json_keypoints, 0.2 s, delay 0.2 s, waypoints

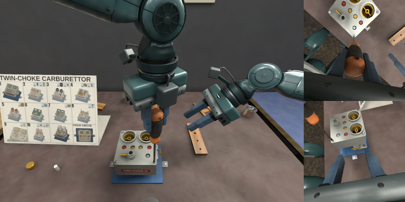R 415 -118 219, 1 72 -70, 100 0 1, 43. L 337 -8 291, 0 0 -100, 52 -85 0, 31. Base. Head 0 37. Camera 116 0 519, 80 0 -60, 0 -100 0
{"right": {"points": [414.1, -203.7, 302.7, 383.2, -117.8, 218.6, 446.4, -117.8, 219.2]}, "left": {"points": [337.7, -8.4, 411.0, 350.7, -29.8, 290.9, 324.2, 13.5, 291.1]}, "base": [0.0, 0.0, 0.000], "head": [-0.002, 0.646]}

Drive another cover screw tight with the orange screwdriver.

{"right": {"points": [415.0, -203.1, 304.0, 384.1, -117.9, 219.2, 447.3, -117.8, 219.8]}, "left": {"points": [337.9, -8.7, 407.4, 338.9, -18.3, 287.4, 336.6, 1.6, 287.4]}, "base": [0.1, -0.2, 0.001]}
